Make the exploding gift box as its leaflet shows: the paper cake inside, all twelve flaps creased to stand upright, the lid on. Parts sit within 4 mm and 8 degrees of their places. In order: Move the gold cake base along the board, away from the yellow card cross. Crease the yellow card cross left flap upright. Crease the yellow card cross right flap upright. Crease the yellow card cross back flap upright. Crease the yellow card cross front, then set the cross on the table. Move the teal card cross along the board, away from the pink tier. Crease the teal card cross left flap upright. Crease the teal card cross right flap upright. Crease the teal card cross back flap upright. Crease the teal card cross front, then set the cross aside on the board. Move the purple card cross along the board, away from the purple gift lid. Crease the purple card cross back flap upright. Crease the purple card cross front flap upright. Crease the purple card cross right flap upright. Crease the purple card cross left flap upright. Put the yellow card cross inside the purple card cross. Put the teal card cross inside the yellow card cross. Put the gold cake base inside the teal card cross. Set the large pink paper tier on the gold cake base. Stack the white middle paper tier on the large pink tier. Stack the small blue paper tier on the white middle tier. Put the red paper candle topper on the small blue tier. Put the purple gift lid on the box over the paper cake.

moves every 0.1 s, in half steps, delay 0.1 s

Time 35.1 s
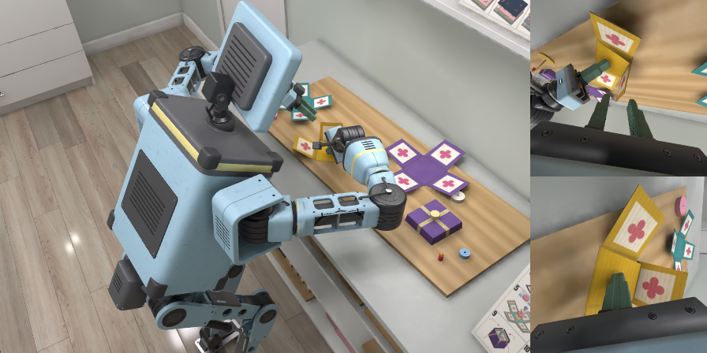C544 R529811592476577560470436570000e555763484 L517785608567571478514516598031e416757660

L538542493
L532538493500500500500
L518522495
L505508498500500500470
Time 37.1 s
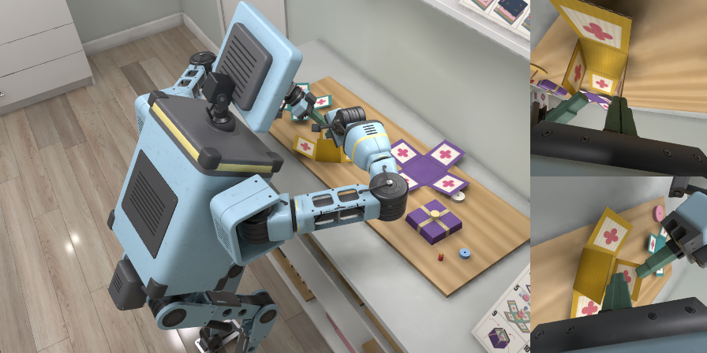C544 R528793591476577560470436570000e556753483 L526794607567570477520512597000e424761659

R492502465
R493500468
R496500480
R499498493
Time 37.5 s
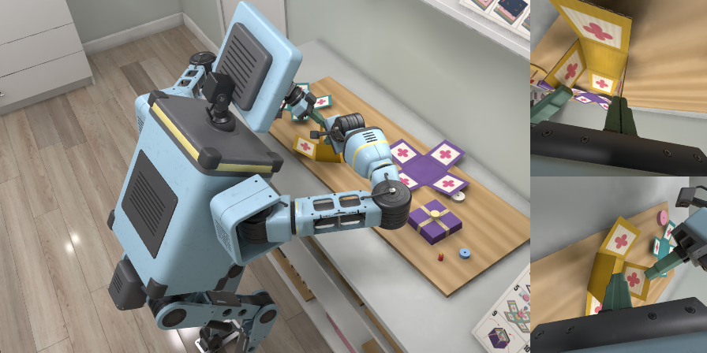C544 R527793584476577560470436570000e556753476 L526794607567570477520512597000e424761659

R502482501
R507468503 L502500501500502500500
R521472492500492500500 L509498500500520500500
R538486475498484499500 L519498498500540500500
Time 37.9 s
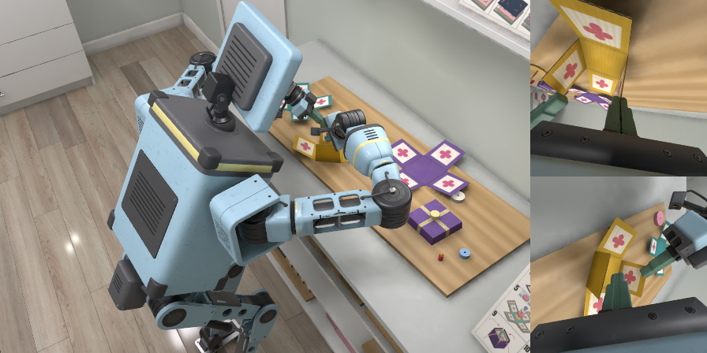C544 R528788584475577559469436570000e556752476 L526794606567570476522512597000e424761659

R555500461500480500500 L528498497502550501500
R564506452500478500500e500514462 L531500494500556500500
R569510446500476500500e500514462 L527500493500556500500e549530480
R575512442500472500500e498516466 L520502489501552498500
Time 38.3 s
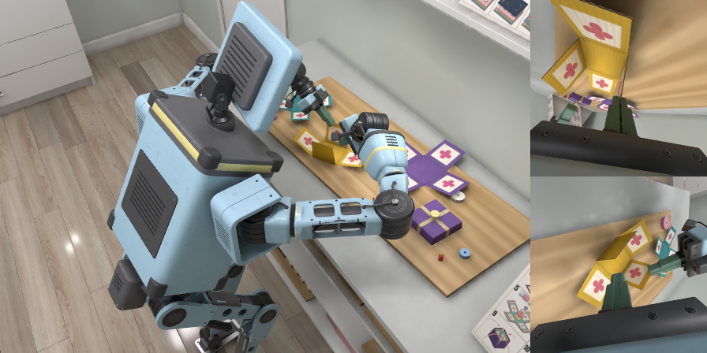C544 R540788575467577555459436565000e556754469 L532794606553570453556512582000e429762657

R569530446500474500500 L513504491500538500500
R555548457500478500500
R534560474498486499500
R514558489 L497500501501500498500
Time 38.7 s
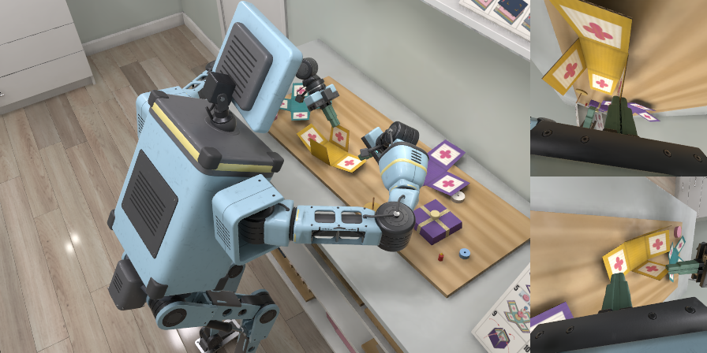C544 R553796564457576548449436557000e556759464 L534794605542570442573513567000e438766653

R503542499
R500520500 L500500500
hold
R500500500
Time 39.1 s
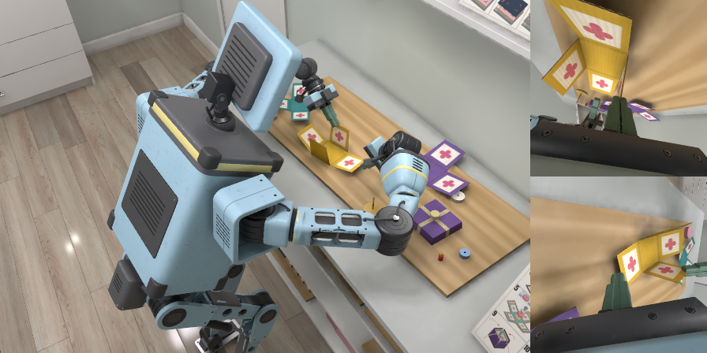C544 R554804563457577547448436557000e556763464 L534794605542570442573512567000e437766653

hold
R498510504 L496498505494500495500
R493526506 L491496511484500486500
R490536507 L490498513484500486500
R490536507
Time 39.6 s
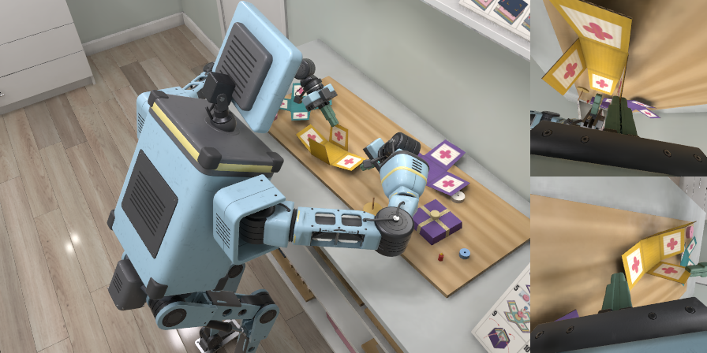C544 R554806564457577547448436557000e555765464 L533794606545565439573512567000e434769654

R484528515
R474510528e502500521 L501500498500500500500
R468486532e503488521 L503502497506500505500
R474460528e503480517 L509504491516500514500
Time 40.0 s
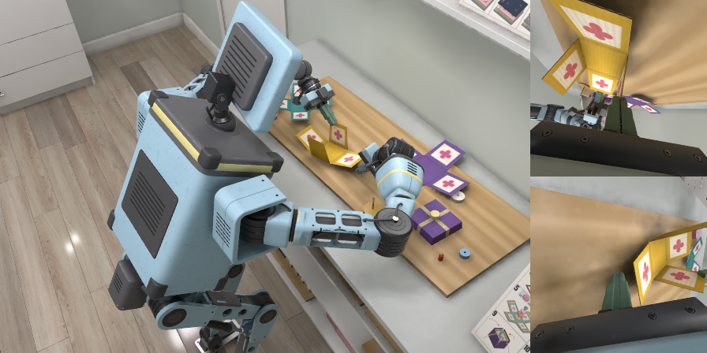C544 R550812567457577547448436557000e555767467 L533793606547561437574512566000e432771655

R476452524e502478519 L510504487516500514500
R471454531e503478528 L508502493507500508500
R465466539e502480534
R460474543 L499502502
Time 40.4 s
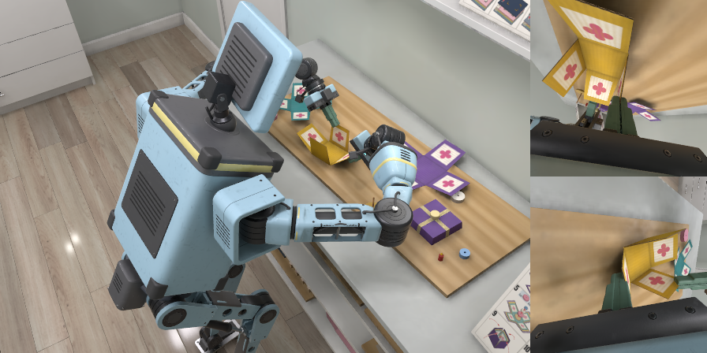C544 R544803574457577547448436557000e556762472 L535794604542570442573512567000e438767653

R460488545
R457500546
R460518543
R464532541502500501500
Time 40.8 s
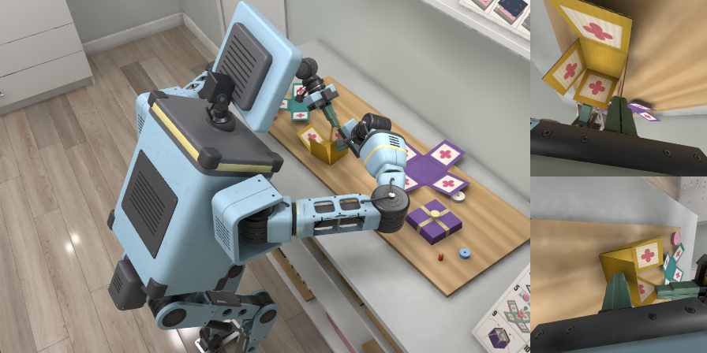C544 R535800584457577547448437557000e556761481 L534794605542570442573512567000e438767653

R470546532
R482556520
R491544509
R497520503
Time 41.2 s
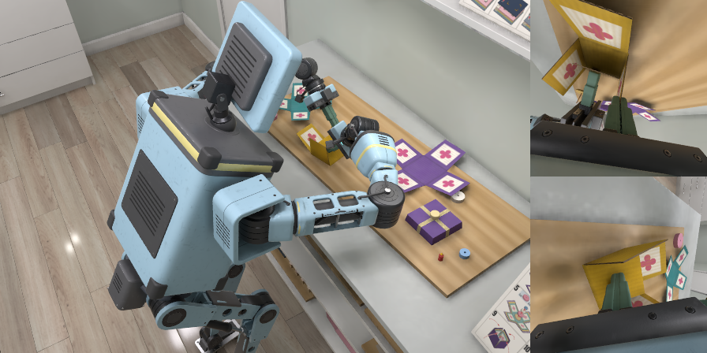C544 R529809591457577547448436556000e554765487 L534794605542570442573512567000e438767653

hold
hold
R500504500
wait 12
R499500502
R491472509
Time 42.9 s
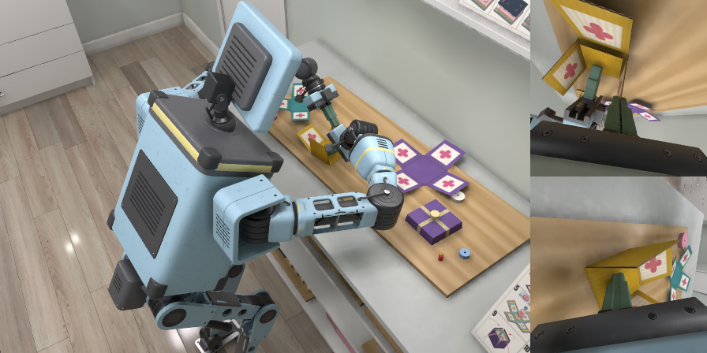C544 R528811591457577548448436556000e554767487 L534794605542570442573512567000e438767653

R483440519e501462518
R478422523
R482424520
R499448502
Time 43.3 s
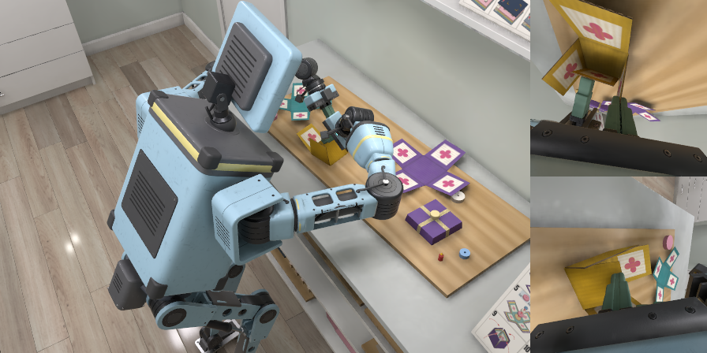C544 R525798595457577547448436556000e554760491 L534794605542570442573512567000e438767653

R516470483
R527490470
R530500468
R530502468
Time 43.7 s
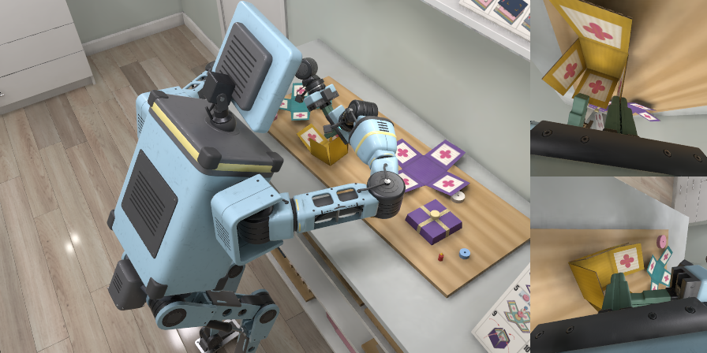C544 R528793591457577548448436556000e555757489 L534794605542570442573512567000e438767653

R529500469
R517500481
R505498494
R496480500
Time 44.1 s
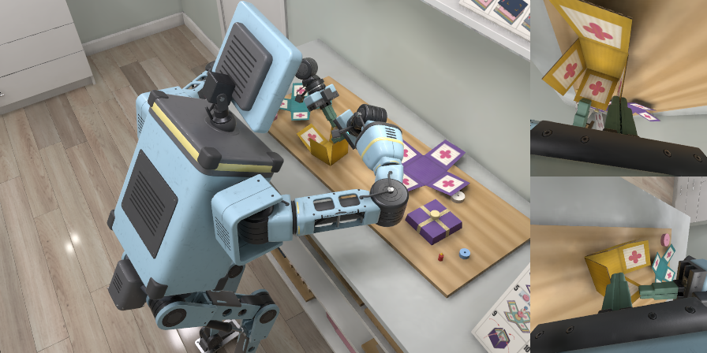C544 R533793586457577548448436556000e556758483 L534794605542570442573512567000e438767653

R493464501497504503510
R488466497488524517508e501472492
R487478490479548532509
R484490482471562544500
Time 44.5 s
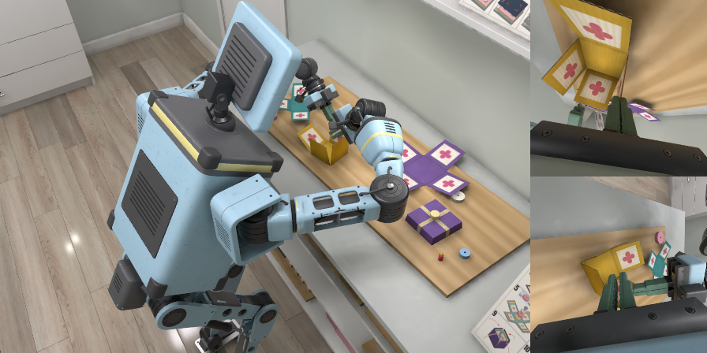C544 R531786585456576549461436566006e556754483 L534794605542570442573512567000e438767653

R480496480467570549512
R481498478466572550500
R483498479466574550507e501480463
R483504484465572552500e500476471
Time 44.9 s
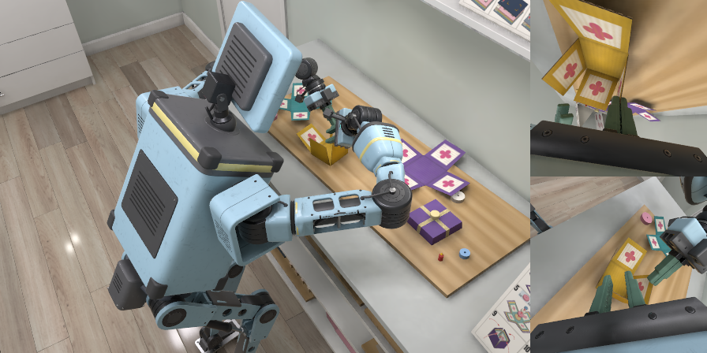C544 R527785581457572554523451584028e556752476 L534794605542570442573512567000e438767653

R483508488469568549503
R480516495476554538500
R477526503484534526500
R478538514492516514500
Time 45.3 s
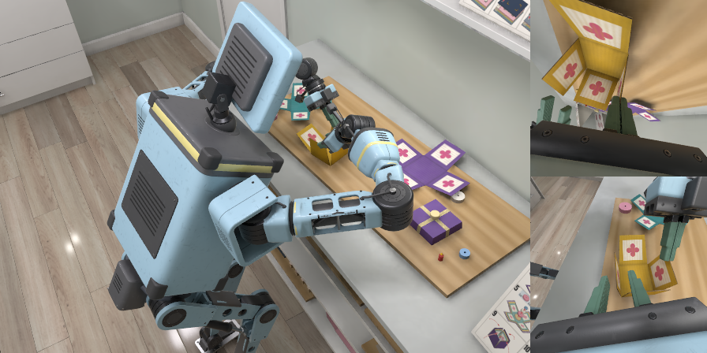C544 R523788579459570558569482570032e556747470 L534794605542570442573512567000e438767653

R479540521
R488526517
R496510505501500498468
hold
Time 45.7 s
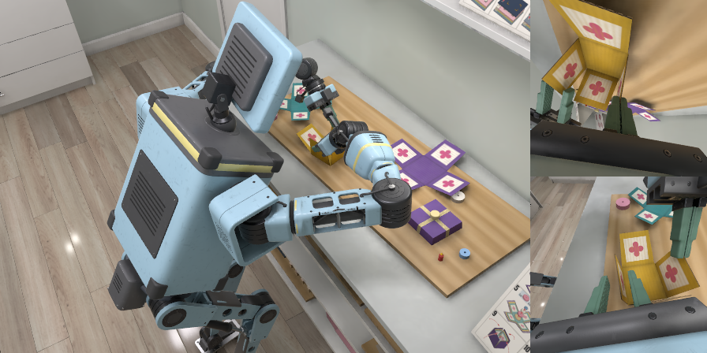C544 R520795583459570559573486567032e556750474 L534794605542570442573512567000e438767653

hold
hold
L500500500500500500526
hold
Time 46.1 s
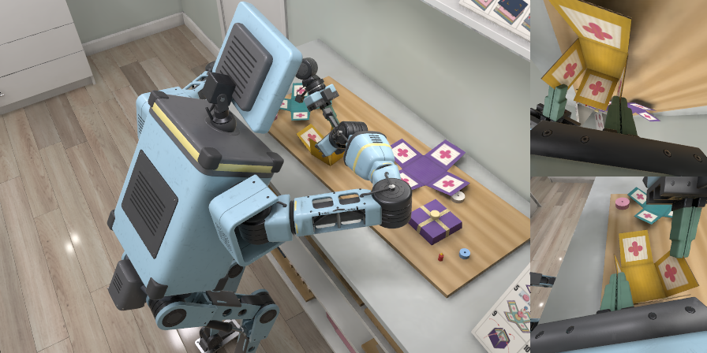C544 R520794582460570559573485567001e556749474 L534794605542570442573512567000e438767653

hold
hold
L499498502
L488486512
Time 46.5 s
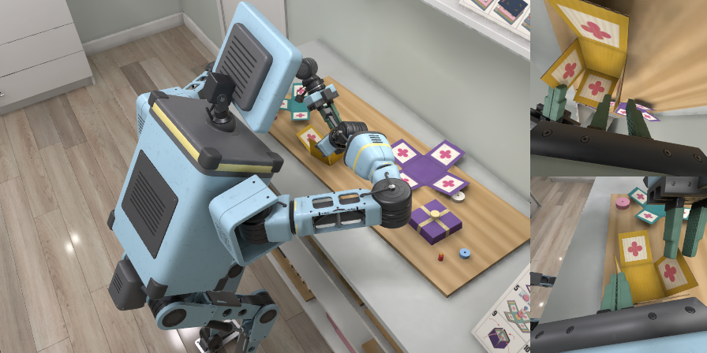C544 R520794582460570559573485567001e556749474 L534794605542570442573512567027e438767653

L476474524499496502494
L458476529488476517500
L445488530477454531493e439478523
L433500527470440541500
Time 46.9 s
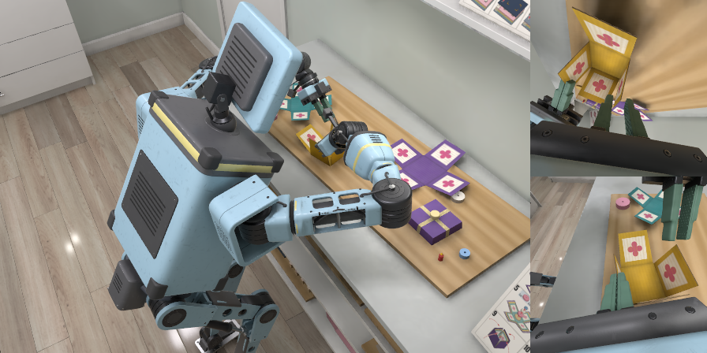C544 R520794582460570559573485567001e556749474 L528790609543570443563522575014e432765656

L428506522468434547495
L426510521466430550500
L428512522466430550493
L434518520465432548500
